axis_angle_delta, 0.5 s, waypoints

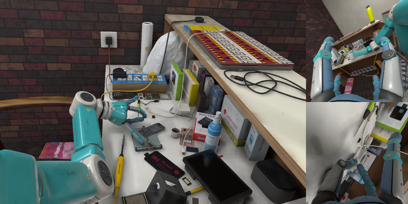R 579 -539 39, 22 -90 -38, -28 -43 86, 3, tips 0 -8 123, 90 0 114, 0 9 123, -105 0 99. L 337 62 327, 8 -99 -7, -95 -10 31, 126, tips 0 73 123, 73 0 123, 0 -73 123, -73 0 123. Camera -131 -443 528, 85 -16 -51, -14 -99 7

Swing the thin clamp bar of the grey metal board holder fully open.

right position: 1.4 1.0 -0.8; rotation: 0.17 -0.98 -0.05 2.4; gripper: 0.3; thumb: 0.0 0.0 0.1; index: 0.4 0.0 -0.4; middle: 0.0 0.0 0.0; ring: 0.0 0.0 0.0
left position: 0.1 -0.1 -0.1; rotation: 0.18 -0.98 0.01 0.4
